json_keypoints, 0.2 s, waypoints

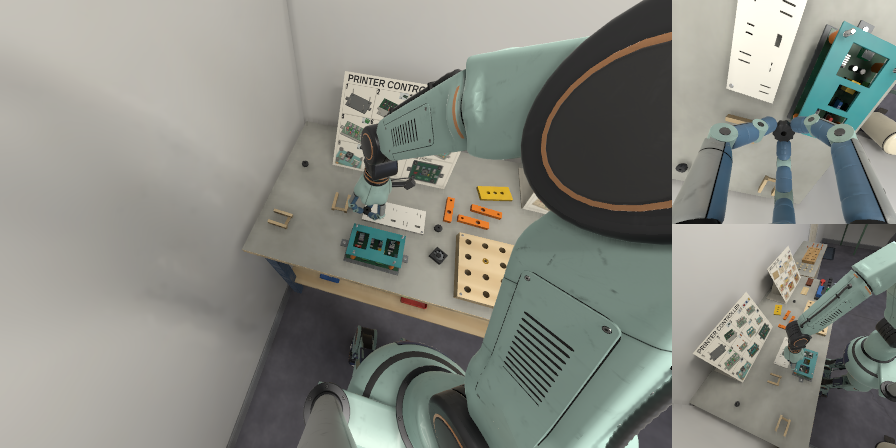R 377 231 109, 0 1 -100, -98 17 0, 20, tips 0 -18 146, 15 9 145, -17 9 145. Base. Camera 32 227 669, 44 13 -89, 28 -96 0
{"arm": {"points": [376.3, 230.4, 229.3, 396.5, 227.8, 109.3, 356.7, 234.9, 109.3], "thumb": [0.0, -18.0, 145.6], "index": [15.1, 9.0, 145.5], "middle": [-16.7, 9.3, 145.5]}, "base": [0.0, 0.0, 0.000]}

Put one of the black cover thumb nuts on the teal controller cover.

{"arm": {"points": [350.3, 244.7, 223.2, 362.8, 248.2, 103.2, 337.5, 243.2, 103.2], "thumb": [0.0, -10.4, 142.3], "index": [6.3, 3.7, 141.2], "middle": [-7.8, 4.2, 141.2]}, "base": [0.0, -0.1, 0.000]}
